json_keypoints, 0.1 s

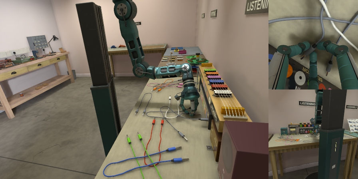R 392 -189 16, 4 -6 -100, 4 100 -5, 18, tips 0 -18 153, 15 9 152, -15 9 153. Base. Camera 120 -963 505, -4 92 -38, 100 0 -10
{"arm": {"points": [386.9, -182.4, 135.5, 391.2, -208.2, 16.8, 392.8, -170.0, 14.8], "thumb": [0.0, -17.7, 153.2], "index": [15.0, 8.6, 152.0], "middle": [-15.1, 8.7, 152.9]}, "base": [0.0, 0.0, 0.000]}

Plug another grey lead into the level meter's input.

{"arm": {"points": [387.8, -183.2, 130.1, 392.5, -200.2, 11.0, 393.5, -180.2, 9.9], "thumb": [0.0, -0.7, 145.2], "index": [-2.1, -1.4, 142.0], "middle": [2.9, -2.3, 141.9]}}
